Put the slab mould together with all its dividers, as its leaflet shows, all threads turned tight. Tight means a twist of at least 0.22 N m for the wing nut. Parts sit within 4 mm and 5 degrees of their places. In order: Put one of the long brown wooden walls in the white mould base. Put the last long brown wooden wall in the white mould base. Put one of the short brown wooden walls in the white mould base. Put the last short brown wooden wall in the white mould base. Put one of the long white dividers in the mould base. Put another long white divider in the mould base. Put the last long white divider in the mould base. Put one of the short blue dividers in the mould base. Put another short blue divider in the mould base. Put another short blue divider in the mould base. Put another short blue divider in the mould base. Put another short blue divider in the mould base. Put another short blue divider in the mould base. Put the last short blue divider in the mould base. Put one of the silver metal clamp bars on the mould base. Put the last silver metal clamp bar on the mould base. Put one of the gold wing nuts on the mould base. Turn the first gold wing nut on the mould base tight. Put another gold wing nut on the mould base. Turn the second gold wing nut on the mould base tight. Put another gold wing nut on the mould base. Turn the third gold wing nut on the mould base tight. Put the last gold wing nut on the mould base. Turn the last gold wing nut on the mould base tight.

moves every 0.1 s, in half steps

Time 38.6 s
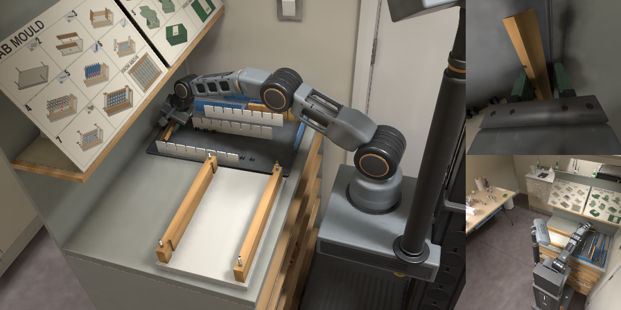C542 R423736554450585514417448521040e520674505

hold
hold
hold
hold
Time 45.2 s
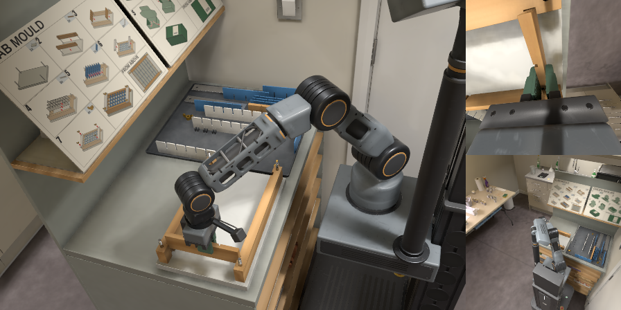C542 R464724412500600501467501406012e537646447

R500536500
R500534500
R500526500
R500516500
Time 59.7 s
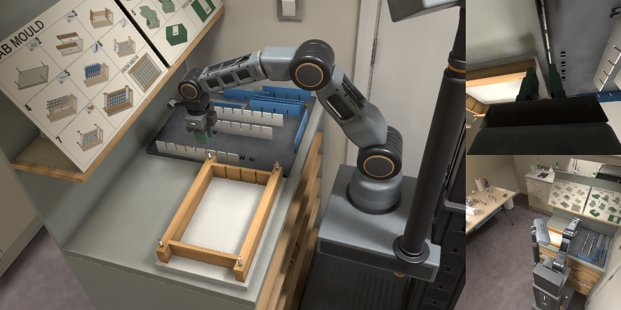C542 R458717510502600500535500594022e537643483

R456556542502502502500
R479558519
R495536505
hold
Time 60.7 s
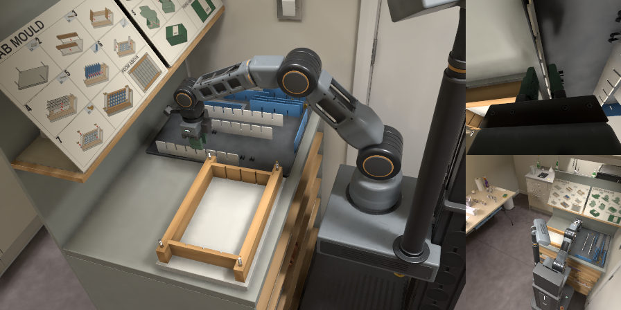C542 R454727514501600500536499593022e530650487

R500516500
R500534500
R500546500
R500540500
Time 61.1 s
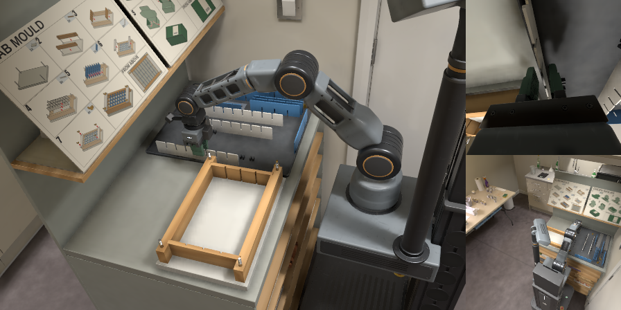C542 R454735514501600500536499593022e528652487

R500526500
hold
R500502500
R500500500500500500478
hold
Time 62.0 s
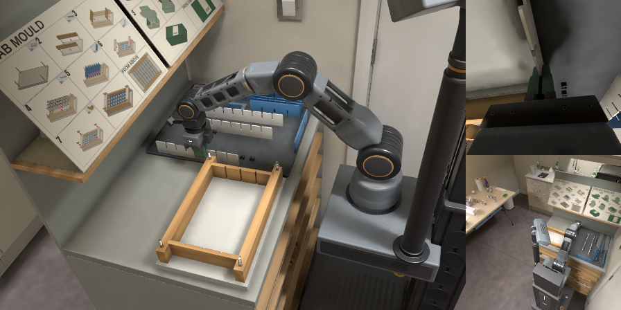C542 R454737514501600500536499593003e527653487

hold
hold
R500468500
R500436498
R503412492500504500500
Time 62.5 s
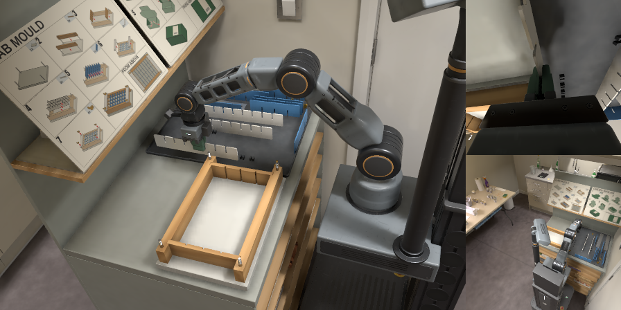C542 R454730514501600500536499593003e529651487

R507404481500512500500
R516410458500526500500
R525424435500538500500
R531442419500548500500
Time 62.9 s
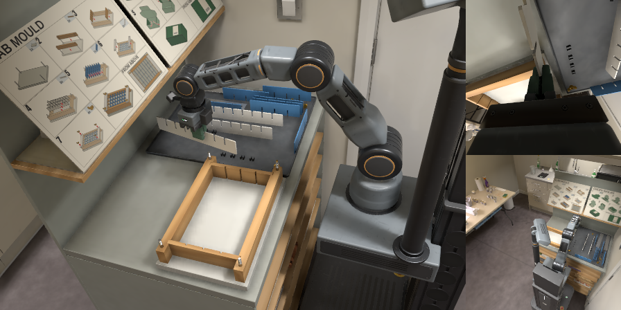C542 R458709503500600501557499582003e537643481

R536458410498554498500
R537474404498556498500
R538484402500558500500
R538490400500558500500
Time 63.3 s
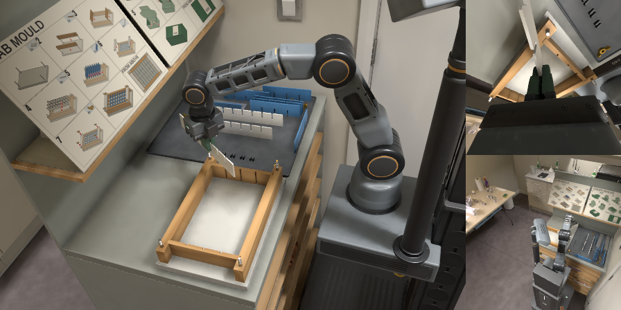C542 R466703482501600501586499551003e548636473

R538494400498560500500
R538496400498560500500
R540498400500560500500
R540506398500560500500
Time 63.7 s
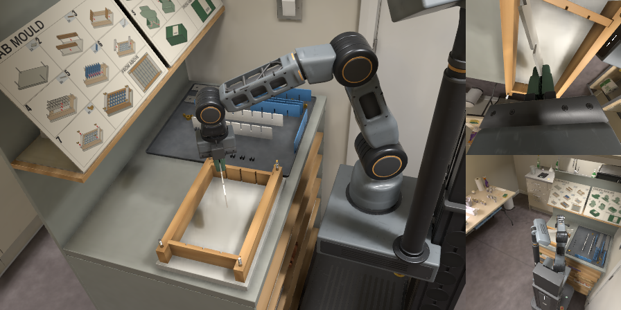C542 R475703459501600502600499507003e556632467

R538516402498558500500
R532536412498554500500
R529554423500546500500
R519562448500532500500
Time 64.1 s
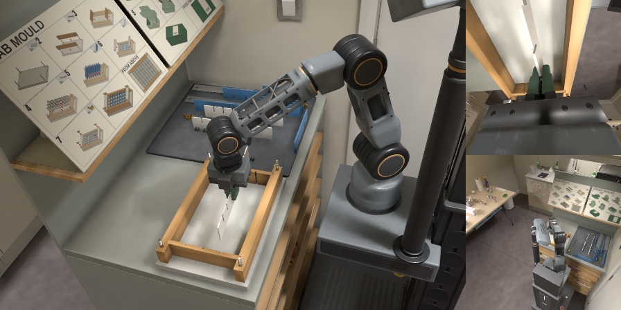C542 R482712441501600502596500470003e559632462

R509556477498516500500
R503534494
R500512498
hold
hold
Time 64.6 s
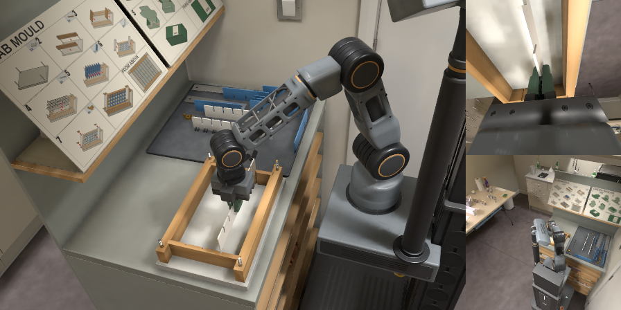C542 R483718439501600501594499466003e557632461

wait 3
R500502502
R500504502
R500512500
R500516500
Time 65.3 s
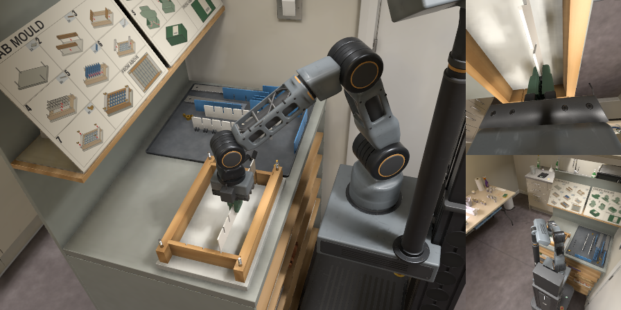C542 R483719439501600501594499466003e556633461

R502512500
hold
hold
hold
hold
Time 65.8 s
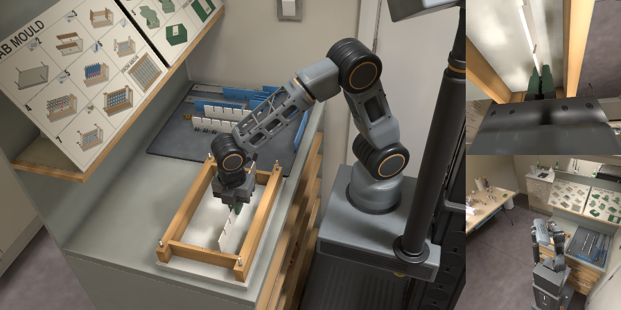C542 R483721439501600501594499466003e556633461

R498518500
R498538500
R500546500
R500542500
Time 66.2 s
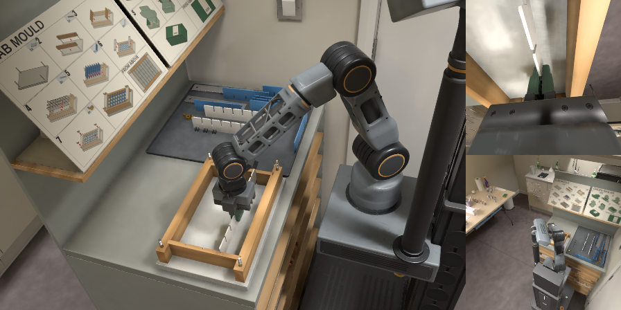C542 R483727439501600501594499466003e553634460

R500530500
R500518500
R502510502
hold
R500502500
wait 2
R500502500500500500511
hold
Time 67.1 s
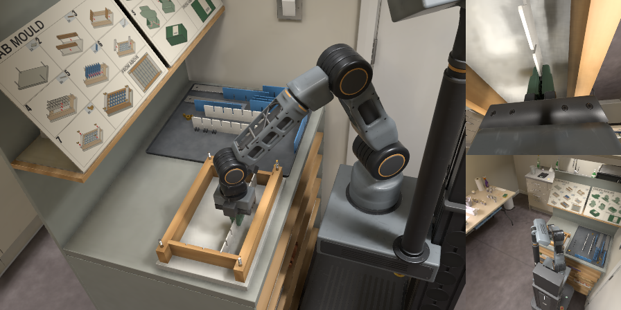C542 R483732439501600501594499467003e551635459

hold
hold
hold
hold
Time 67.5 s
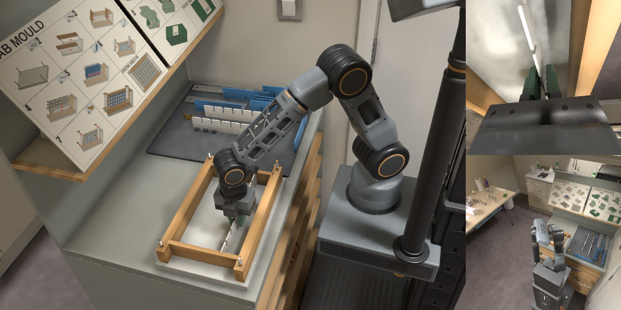C542 R483732439501600501594499467014e551635459

hold
hold
hold
hold
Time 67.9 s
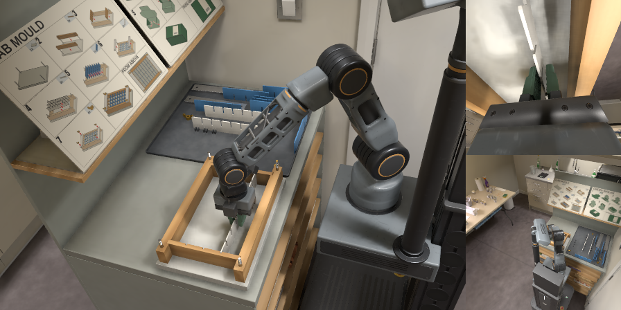C542 R483732439501600501594499467014e551635459

hold
hold
hold
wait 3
R500472500
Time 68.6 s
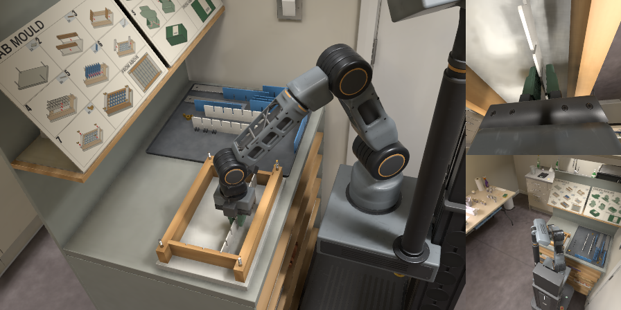C542 R483732439501600501594499467014e551635459

R500440500
R502416502
R498410512500496500507
R498440546500480500500
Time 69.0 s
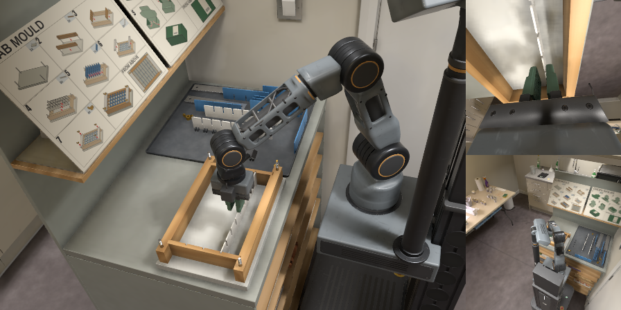C542 R483716440500600501595500468014e558632462

R497478582500466500500
R494500600500458500500
R496510602500456500500
R496514604502456500500
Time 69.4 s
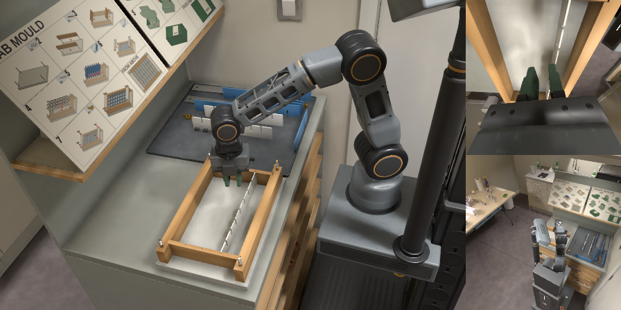C542 R482714460501600500600499497021e560631467

R496514604502456500500
R496514602502456500500
R496514602500456500500
R494512602500458498500
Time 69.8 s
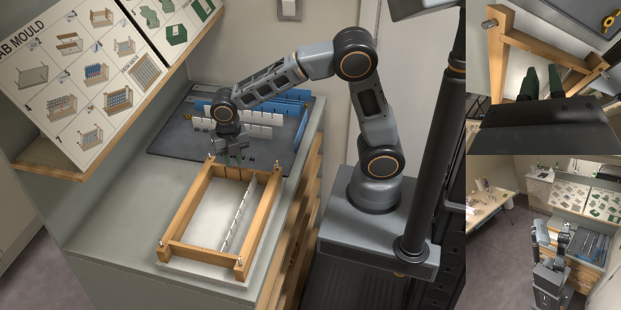C542 R481716480500600500597500526021e558632472

R494512604502456500500
R496514602502456500500
R496514602502456500500
R494514602502456500500
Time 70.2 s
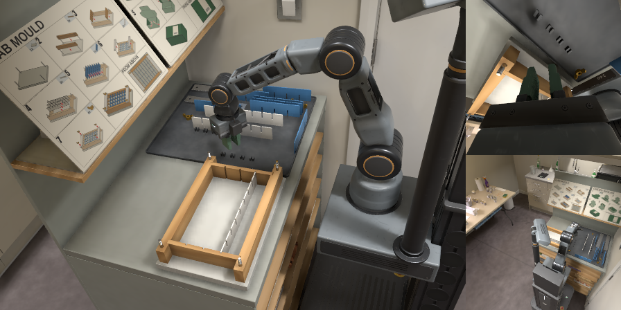C542 R480719506501600500580499559021e553634479

R494514602500456500500
R496514604500456500500
R496514604502456500500
R496514602502458500500
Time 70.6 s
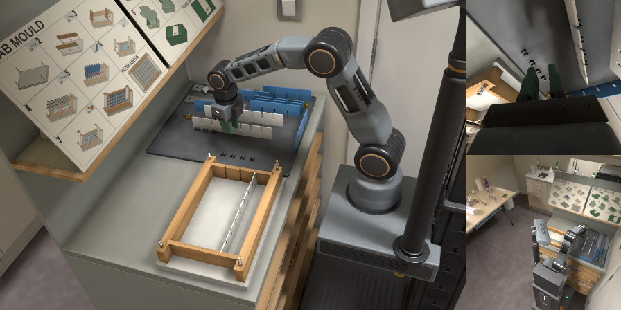C542 R479722528501600500556500583021e547639488

R495514596502460500500
R496520572500468500500
R496524544500480500500
R497516520
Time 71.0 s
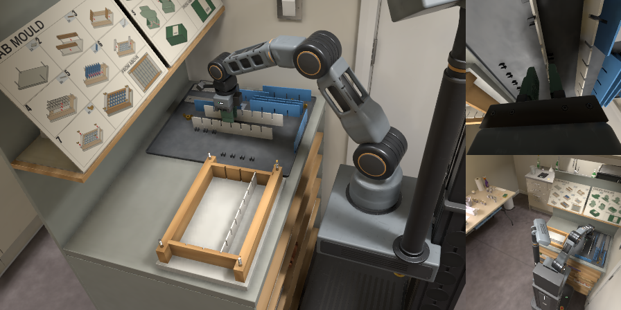C542 R478726544501600499535500594021e542645497

R499506506502498500500
hold
hold
hold
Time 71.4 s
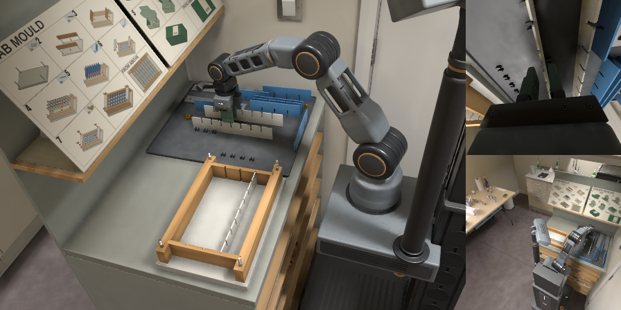C542 R478727545501600500534500594021e541646498

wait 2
R502506500
R502514500
R500532500
R500546500
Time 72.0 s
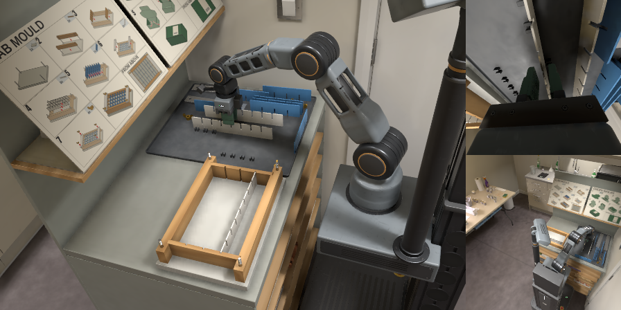C542 R478729545501600500534500594021e541646498

R500540500
R500524500
R500512500
hold
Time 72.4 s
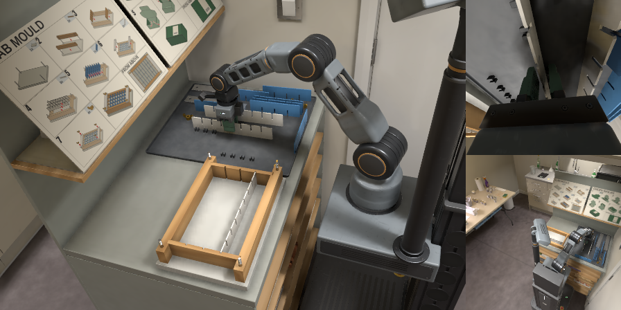C542 R478737545501600500534500594021e539648499

hold
R500498500500500500480
hold
R500500500
hold
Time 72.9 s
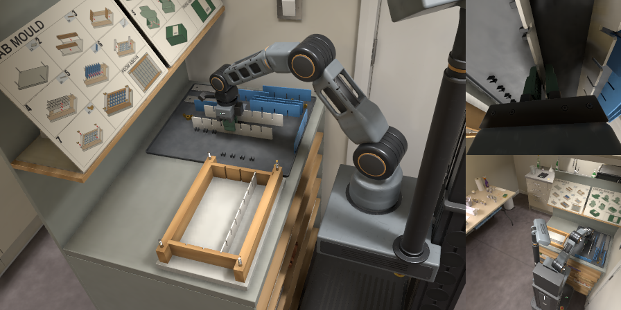C542 R478737545501600500534500594012e539648499

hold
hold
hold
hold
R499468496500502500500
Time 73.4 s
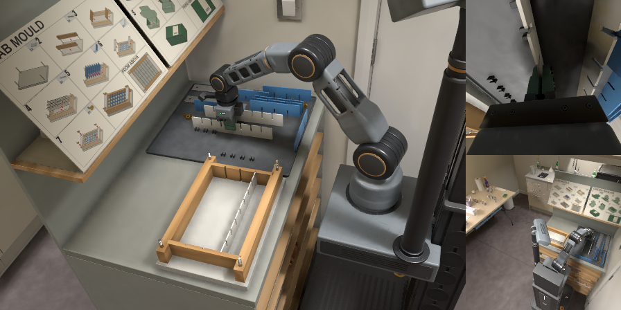C542 R478736545501600500535500594003e539648499

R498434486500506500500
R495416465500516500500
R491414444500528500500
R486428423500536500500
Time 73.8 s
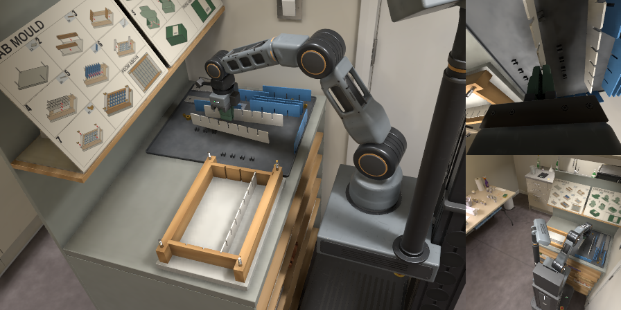C542 R477718536501600501549499587001e544642493

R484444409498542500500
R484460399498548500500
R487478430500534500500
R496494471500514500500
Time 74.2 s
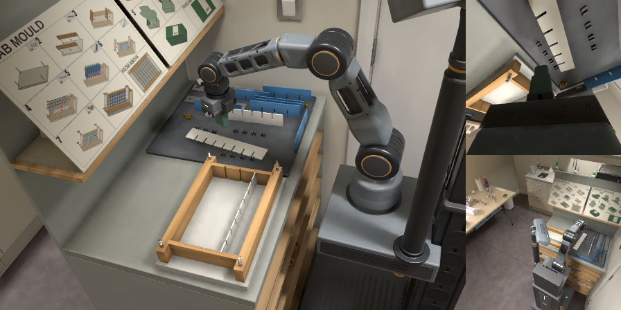C542 R474711518501600501571499570000e548637484

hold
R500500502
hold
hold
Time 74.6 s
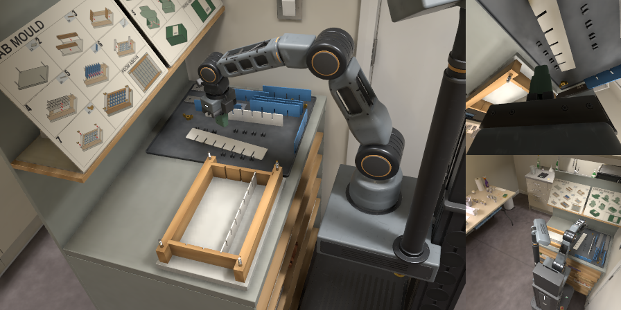C542 R474711519501600500571499570000e548637484

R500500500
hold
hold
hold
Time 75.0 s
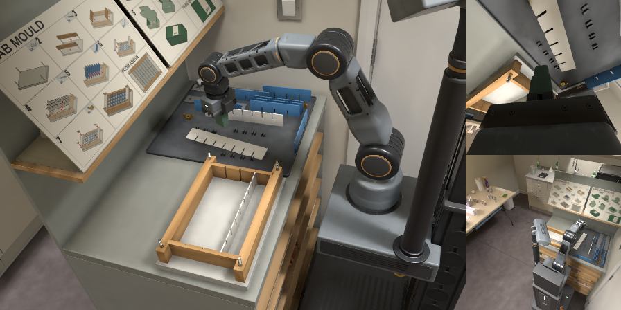C542 R474711519501600500571499570000e548637484

R496518512502494498540
R493540523506486497540
R489560533508480497540
R489570539509476495540
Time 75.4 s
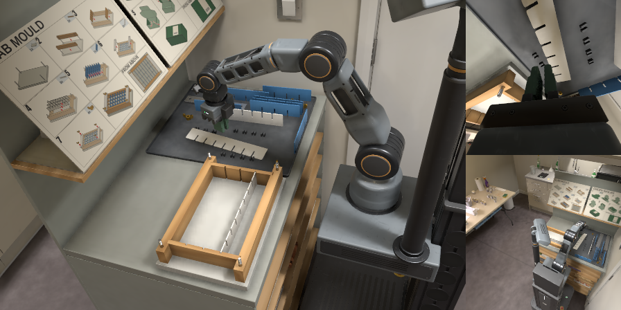C542 R472721524503600505562494578013e544640486

R488574543509474495540
R488570541509474495540
R492556529507480495538
R496542518505488497500
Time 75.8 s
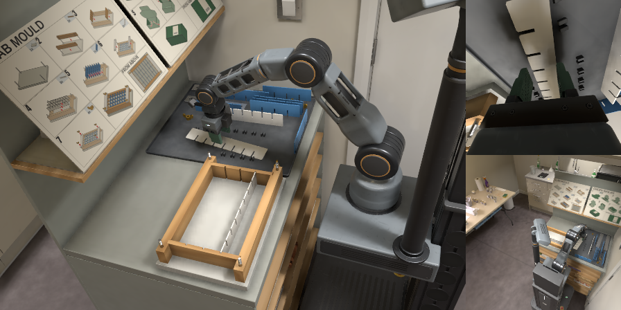C542 R470734531505599510549488586045e536647491

R497522508
R499506504
hold
hold
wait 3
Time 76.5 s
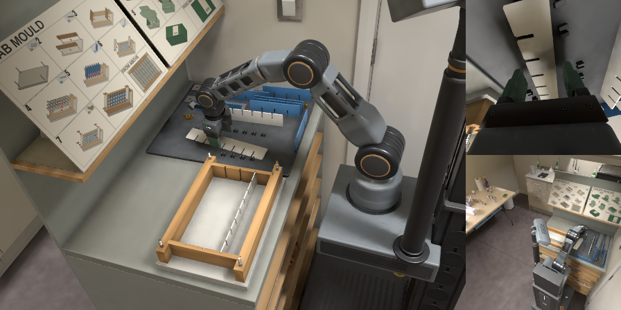C542 R470737532505599511547487587065e535648492

R500504498
R500508498
R500516498
R500522500
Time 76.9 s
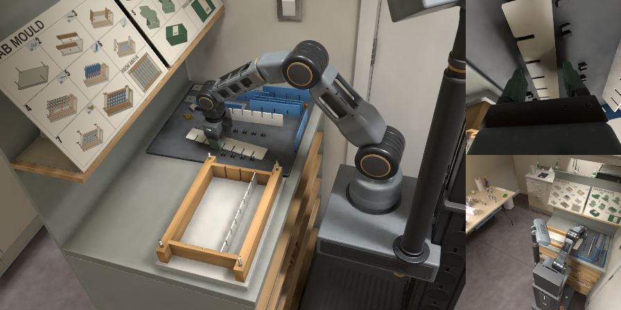C542 R470739532505599511547487587065e534648492

R500520500
R502514500
hold
hold
hold
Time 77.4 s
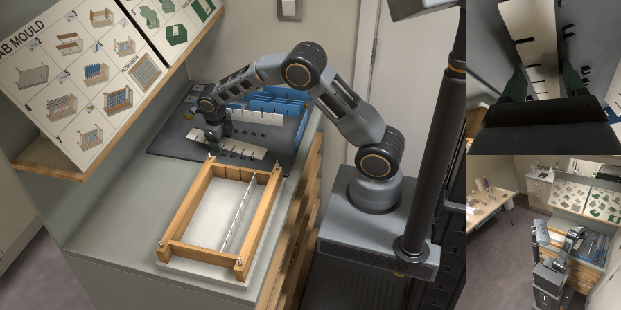C542 R470741532505599511547488587065e533649493

R500502500502500500460
R500502500502500500460
R500504500500500500460
hold
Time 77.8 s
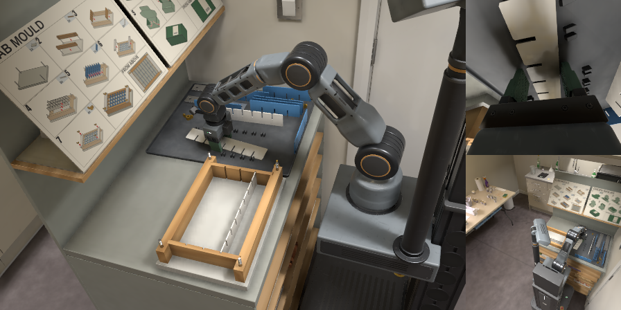C542 R470742531505599511547488587054e533649492

R502502502502500500460
R501502504502500500460
R500500502500500500460
hold
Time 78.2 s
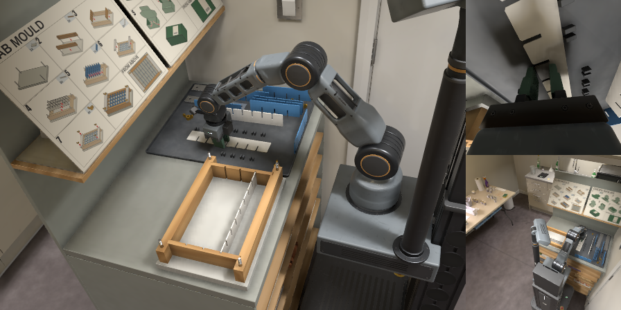C542 R470742532505599511547488587018e533649493

hold
hold
hold
hold
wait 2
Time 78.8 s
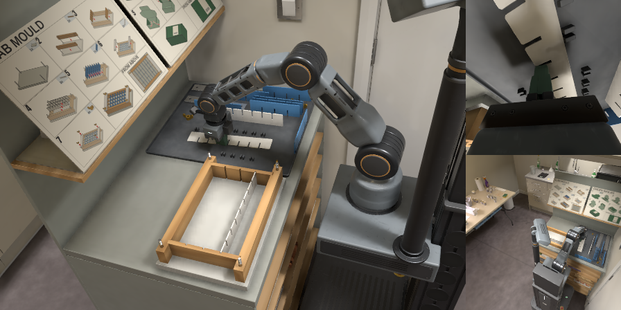C542 R470742532505599511547488587000e533649493

R499482504498494500500
R501466510492486501540
R503464521486474502540
R504474527483466504540
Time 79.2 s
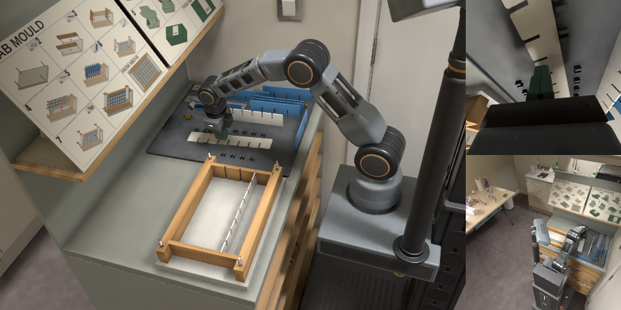C542 R470736534503600506537493592004e535648494

R505498519487476504540
R503520508494490501540
R500520502498496500540
R498508500500498500533
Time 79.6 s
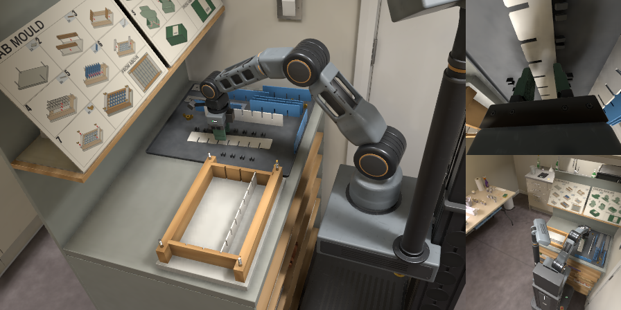C542 R471738537501600500526500596040e535650497

hold
hold
hold
hold
hold
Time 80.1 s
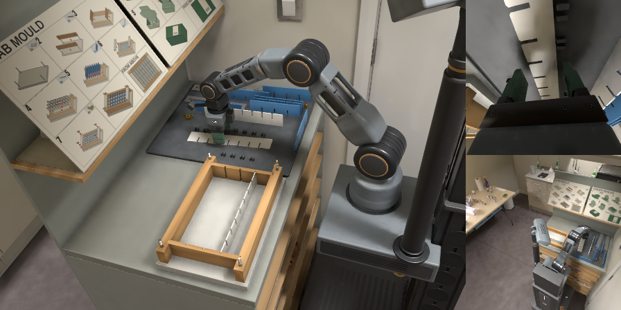C542 R471738537501600500526500597064e535650497

R502504500502500500500
R502510500
R500518500
R500522500
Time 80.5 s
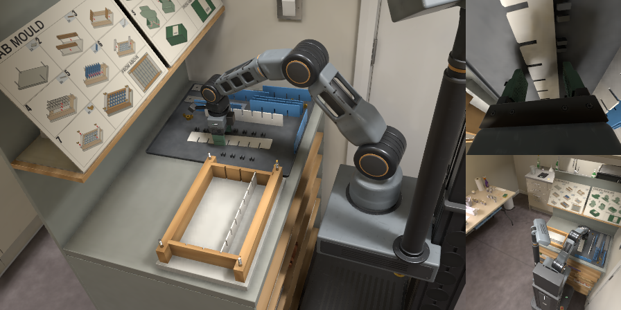C542 R471740537501600501526499597064e535650497

R500518500
R500512500
R500506500
R500504500
R500504500500500498460
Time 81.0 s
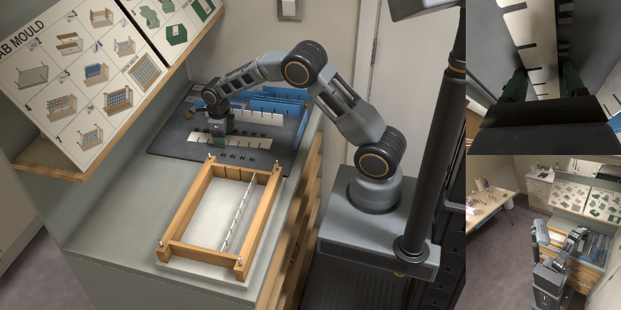C542 R471743537501600501526499597064e534651497

R500504500500500498460
R500504500502500500460
hold
R502504502502502498460
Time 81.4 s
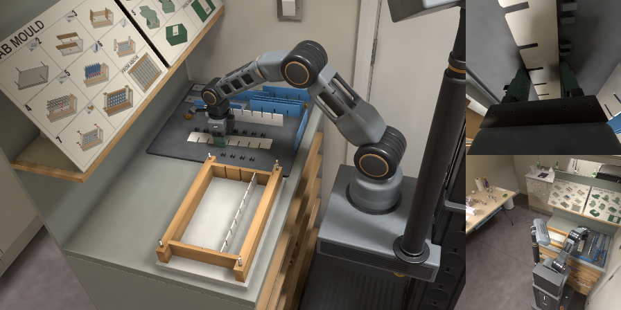C542 R471743536501600501526499597050e534651497

R501504504500502498460
R501504504500500498490
R502504502500500498490
R502504502500500498490
hold
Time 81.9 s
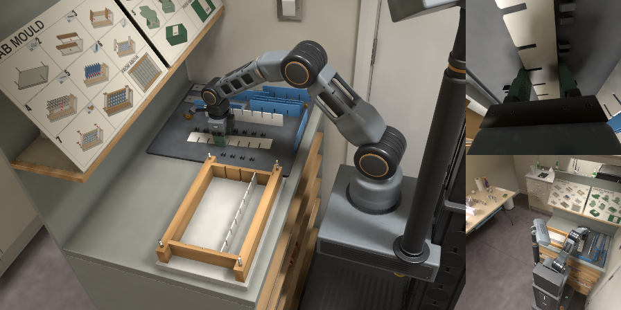C542 R471743537501600501526499597049e534651497

hold
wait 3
R503478494
R505454480500502500500
R506440454
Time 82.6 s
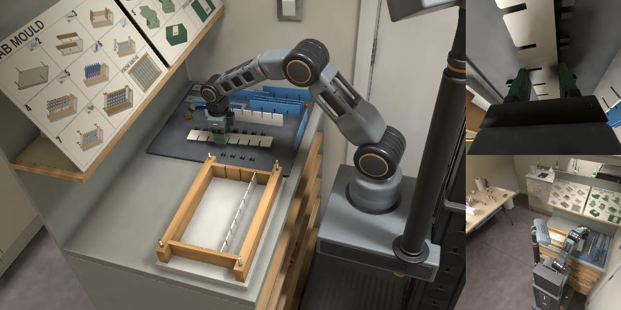C542 R471738535501600501526499596049e536649495

R511442431500502500500
R513446417500504500500
R514450415
R513448417498502500500
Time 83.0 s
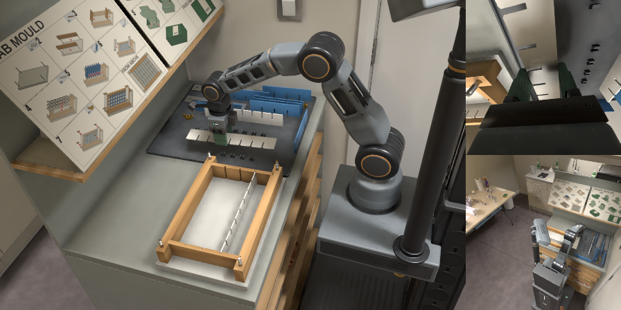C542 R474726518501600502528498596049e544640485

R513444419498504500500
R513444419
R511444417498502500500
R512448415498502500500
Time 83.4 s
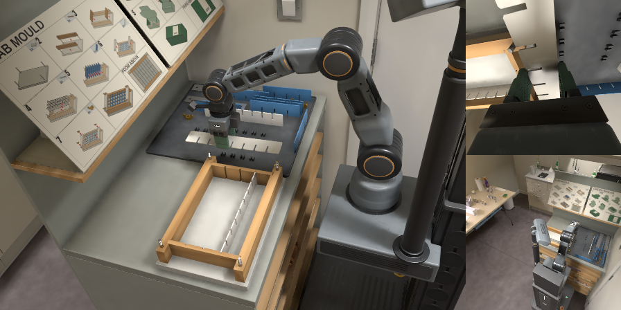C542 R476715502500600501530499595049e553634477

R512454415498504500500
R511464417
R510480425498502500500
R506528454
